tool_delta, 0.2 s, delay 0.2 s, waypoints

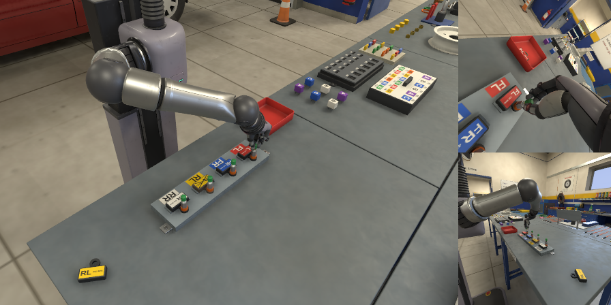R 101 599 689, -1 100 -1, 60 1 80, 4, tips 13 30 104, 20 47 105, 5 47 105, -8 36 48. Base. Camera 1524, 3 68 74, 100 -4 0

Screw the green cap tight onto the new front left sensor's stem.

R499501500499501514496t500507498i499497499m500496498r500500500 B500500500
